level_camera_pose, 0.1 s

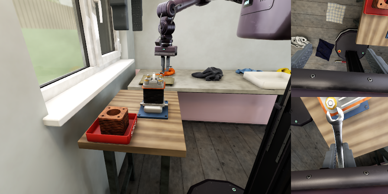R 105 187 816, 0 100 0, -89 0 46, 13. L -26 -16 292, 0 100 0, 14 0 99, 110. Base. Camera 383, -1 40 92, 100 2 0
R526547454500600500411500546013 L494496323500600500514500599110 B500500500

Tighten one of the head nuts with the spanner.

R526548454500600500411500546000
